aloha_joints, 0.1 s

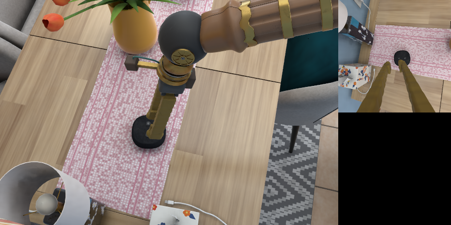R joints -58 48 62 10 55 -8, 600 1019 168, 1 30 -95, 88 -46 -13, 31. Camera 292 1096 981, 36 -14 -92, -51 -86 -7
[-1.013, 0.844, 1.076, 0.181, 0.964, -0.142, 0.22]

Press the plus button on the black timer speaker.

[-1.012, 0.776, 1.157, 0.183, 0.964, -0.144, 0.51]
